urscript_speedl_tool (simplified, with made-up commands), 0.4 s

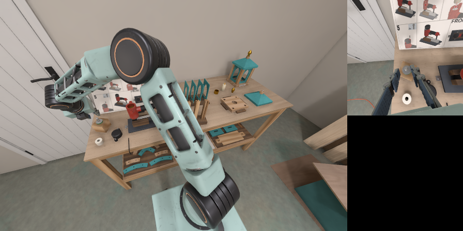R -453 465 450, -27 82 51, 88 -1 48, 36. Base. Camera 617, 0 72 69, 100 0 0

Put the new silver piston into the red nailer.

speedl(in_tool([-0.005, 0.000, 0.025, 0.00, 0.00, 0.00]), a=5)
rq_move(189)
set_base([0.000, 0.000, 0.000])
